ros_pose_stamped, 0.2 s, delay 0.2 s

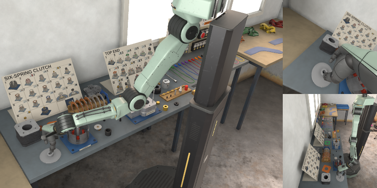R 479 518 74, 7 11 -99, 94 -34 3, 27, tips 20 24 149, 20 88 150, 8 52 89, -13 48 80. Base. Camera -424 1201 1178, 41 -71 -58, -84 -54 8
pose: {position: {x: 0.4791, y: 0.5179, z: 0.0738}, orientation: {x: -0.817, y: -0.573, z: -0.061, w: 0.026}}
gripper: {position: 0.0272}
thumb: {thumb_x: 0.0196, thumb_y: 0.0240, thumb_z: 0.1486}
index: {index_x: 0.0199, index_y: 0.0884, index_z: 0.1497}
middle: {middle_x: 0.0082, middle_y: 0.0524, middle_z: 0.0893}
ring: {ring_x: -0.0134, ring_y: 0.0484, ring_z: 0.0795}
base: {forward: 0.0000, left: 0.0000, turn_left: 0.000}

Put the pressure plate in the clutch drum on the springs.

pose: {position: {x: 0.4791, y: 0.5174, z: 0.0652}, orientation: {x: -0.816, y: -0.573, z: -0.065, w: 0.028}}
gripper: {position: 0.0274}
thumb: {thumb_x: 0.0197, thumb_y: 0.0247, thumb_z: 0.1486}
index: {index_x: 0.0198, index_y: 0.0885, index_z: 0.1497}
middle: {middle_x: 0.0082, middle_y: 0.0524, middle_z: 0.0891}
ring: {ring_x: -0.0134, ring_y: 0.0486, ring_z: 0.0790}
base: {forward: 0.0001, left: 0.0000, turn_left: 0.000}
